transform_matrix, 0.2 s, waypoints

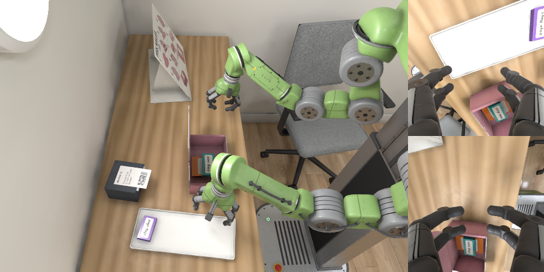R 457 -344 124, 18 0 -98, -98 1 -18, 36, tips 18 -26 131, 18 26 130, -18 26 131, -18 -26 131. L 517 97 111, 8 -2 -100, 87 -48 8, 87, tips 18 51 146, 18 -51 146, -18 -51 146, -18 51 147. Base. Camera 611 474 976, -7 -61 -79, -100 6 5
right matrix: -0.013 -0.984 0.175 0.457 -1.000 0.013 -0.002 -0.344 0.000 -0.175 -0.984 0.124; gripper: 0.036; thumb: 0.018 -0.026 0.131; index: 0.018 0.026 0.130; middle: -0.018 0.026 0.131; ring: -0.018 -0.026 0.131
left matrix: 0.483 0.872 0.080 0.517 0.876 -0.482 -0.025 0.097 0.017 0.082 -0.997 0.111; gripper: 0.087; thumb: 0.018 0.051 0.146; index: 0.018 -0.051 0.146; middle: -0.018 -0.051 0.146; ring: -0.018 0.051 0.147
base: 0.000 0.000 0.000

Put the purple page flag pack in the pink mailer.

right matrix: -0.013 -0.985 0.174 0.457 -1.000 0.012 -0.004 -0.344 0.002 -0.174 -0.985 0.124; middle: -0.018 0.025 0.131; ring: -0.018 -0.027 0.131
left matrix: 0.926 0.317 0.205 0.640 0.334 -0.941 -0.052 0.124 0.177 0.117 -0.977 0.106; thumb: 0.018 0.052 0.146; index: 0.018 -0.052 0.146; middle: -0.018 -0.052 0.146; ring: -0.018 0.052 0.147
base: 0.000 0.001 0.000
